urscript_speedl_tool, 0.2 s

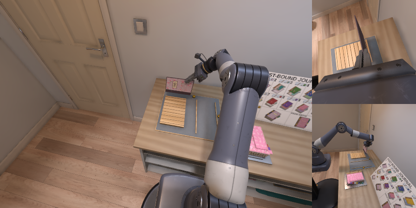R 191 535 630, -63 76 14, 21 0 98, 2. Base. Camera 731, 0 77 64, 100 0 0

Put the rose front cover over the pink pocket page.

speedl(in_tool([0.106, -0.001, -0.214, 0.00, 0.00, 0.00]), a=5)
rq_move(255)
set_base([0.000, 0.000, 0.00])
